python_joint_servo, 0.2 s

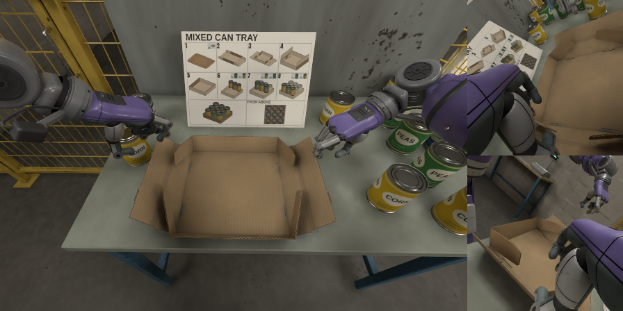R joints 87 55 -71 77 131 -87 -92, 453 -215 979, -10 27 -96, -31 90 29, 29, tips 16 16 107, 16 77 107, 6 44 74, -10 40 66. L joints 119 74 -100 124 94 -48 -6, 425 182 1040, 3 -2 -100, -57 82 -4, 29, tips 16 -16 107, 16 -77 108, 6 -43 75, -10 -40 66. Torso joints 468. Base. Head 1 50. Camera 145 1 1352, 64 1 -77, 1 -100 0
right.servo_j([1.521, 0.956, -1.236, 1.346, 2.286, -1.513, -1.609])
right.gripper.move(0.029)
right.move_thumb(0.016, 0.016, 0.107)
right.move_index(0.016, 0.077, 0.107)
right.move_middle(0.006, 0.044, 0.074)
right.move_ring(-0.010, 0.040, 0.066)
left.servo_j([2.080, 1.287, -1.741, 2.169, 1.643, -0.837, -0.113])
left.gripper.move(0.029)
left.move_thumb(0.016, -0.016, 0.107)
left.move_index(0.016, -0.077, 0.108)
left.move_middle(0.006, -0.043, 0.075)
left.move_ring(-0.010, -0.040, 0.066)
torso.move(0.468)
base.move(0.000, 0.000, 0.000)
head.move(0.012, 0.873)

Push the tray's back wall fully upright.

right.servo_j([1.451, 1.108, -1.210, 1.457, 2.300, -1.363, -1.548])
right.move_thumb(0.016, 0.017, 0.106)
right.move_index(0.016, 0.078, 0.107)
left.servo_j([2.030, 1.171, -1.799, 2.130, 1.392, -0.706, 0.171])
left.gripper.move(0.030)
left.move_middle(0.006, -0.044, 0.074)
